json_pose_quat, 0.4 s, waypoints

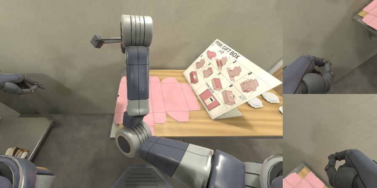R 557 61 1069, 36 4 -93, 91 20 36, 0, tips 33 78 94, 29 106 124, 6 41 64, -10 38 58, -22 37 54. L 370 433 996, 0 0 -100, -100 0 0, 0, tips 33 -78 95, 28 -106 124, 5 -40 64, -10 -38 59, -22 -38 55. Base. Head 0 49. Camera 111 3 1314, 66 0 -75, 0 -100 0
{"right": {"position": [0.557, 0.061, 1.069], "rotation": [0.127, 0.618, 0.765, 0.131], "gripper": 0.000, "thumb": [0.033, 0.078, 0.094], "index": [0.029, 0.106, 0.124], "middle": [0.006, 0.041, 0.064], "ring": [-0.010, 0.038, 0.058], "little": [-0.022, 0.037, 0.054]}, "left": {"position": [0.370, 0.433, 0.996], "rotation": [0.001, 0.707, -0.707, 0.001], "gripper": 0.000, "thumb": [0.033, -0.078, 0.095], "index": [0.028, -0.106, 0.124], "middle": [0.005, -0.040, 0.064], "ring": [-0.010, -0.038, 0.059], "little": [-0.022, -0.038, 0.055]}, "base": [0.000, 0.000, 0.000], "head": [-0.001, 0.852]}

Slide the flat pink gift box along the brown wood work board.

{"right": {"position": [0.619, 0.074, 1.096], "rotation": [0.209, 0.520, 0.812, 0.163], "index": [0.029, 0.111, 0.121], "little": [-0.021, 0.037, 0.054]}, "left": {"rotation": [0.001, 0.707, -0.707, 0.000], "index": [0.029, -0.109, 0.122], "middle": [0.005, -0.039, 0.064]}, "base": [0.000, -0.001, 0.000], "head": [0.009, 0.852]}
